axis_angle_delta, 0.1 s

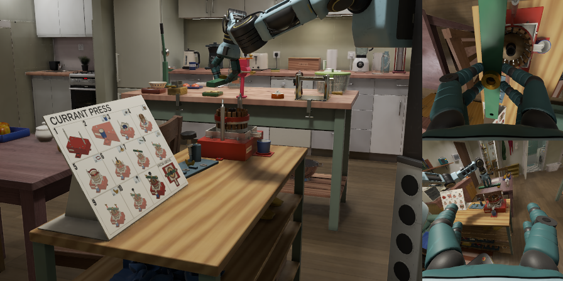R 307 -288 455, 51 84 -20, 81 -54 -22, 112, tips 19 -66 131, 19 66 131, -19 66 131, -19 -66 131. L 608 303 289, 19 13 -97, -71 -67 -23, 25, tips 18 20 130, 19 -21 131, -19 -21 131, -19 20 130. Base. Camera -928 1065 424, 89 -41 -21, -42 -91 0

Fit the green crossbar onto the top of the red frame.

right position: 0.0 -0.1 0.0; rotation: 0.58 -0.81 0.10 0.1; thumb: 0.0 0.0 0.0; ring: 0.0 0.0 0.0
left position: -0.2 -3.4 -2.6; rotation: -0.19 0.94 0.29 4.1; gripper: 1.0; thumb: 0.0 -2.8 -1.4; index: 0.0 4.4 -2.9; middle: 0.0 4.5 -3.0; ring: 0.0 -4.2 -2.8
base: 0.0 0.0 0.0
